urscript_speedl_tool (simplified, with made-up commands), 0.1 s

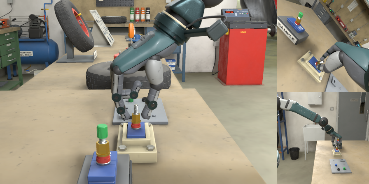R -6 175 509, -1 100 5, -99 -1 -14, 9, tips 15 30 124, 15 64 126, 7 43 73. Camera 240, 0 26 96, 100 1 0

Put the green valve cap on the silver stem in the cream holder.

speedl(in_tool([-0.035, -0.004, -0.107, 0.01, -0.01, 0.09]), a=5)
rq_move(221)
set_thumb([0.000, 0.000, 0.000])
set_index([0.000, 0.000, 0.000])
set_middle([0.000, 0.000, 0.000])
